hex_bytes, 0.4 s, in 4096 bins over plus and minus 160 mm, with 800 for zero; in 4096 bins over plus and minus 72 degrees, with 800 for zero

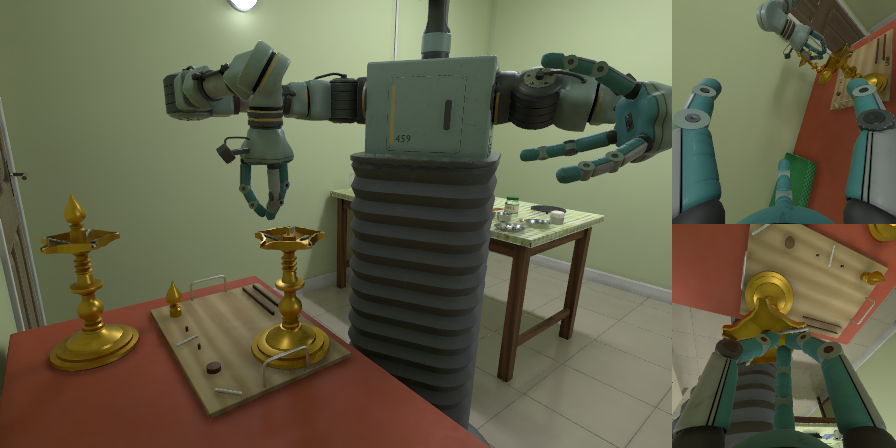R -125 156 695, -3 99 11, -42 -11 90, 7, tips 0 -15 147, 9 5 147, -8 4 147. L 268 7 496, -98 10 17, 20 43 88, 142, tips 0 82 147, 71 -41 147, -71 -41 147. Base. Camera 459, 0 25 97, 100 -1 0

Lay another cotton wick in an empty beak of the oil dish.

B12962AC182E80B6FDF20800800800800800800800800800802800805800800800000800800800800800800800800800800800800
